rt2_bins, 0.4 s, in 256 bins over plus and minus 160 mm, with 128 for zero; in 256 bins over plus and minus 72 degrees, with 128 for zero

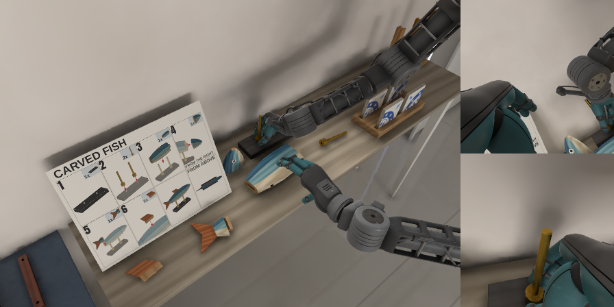R 555 -281 838, 42 -4 -91, -9 -100 0, 24, tips 13 27 123, 24 66 125, 6 65 123, -10 40 62. L 521 11 981, 36 -61 -71, -34 62 -71, 96, tips 15 12 123, 21 -106 124, 4 -106 125, -13 -107 122. Base. Camera 761 550 1716, -9 -66 -75, -99 12 0

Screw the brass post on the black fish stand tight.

0 131 126 128 127 129 214 183 128 128 128 128 128 128 128 129 129 128 128 128 128 128 128 128 128 128 0 128 128 128 128 128 128 128 128 128 128 128 128 128 128 128
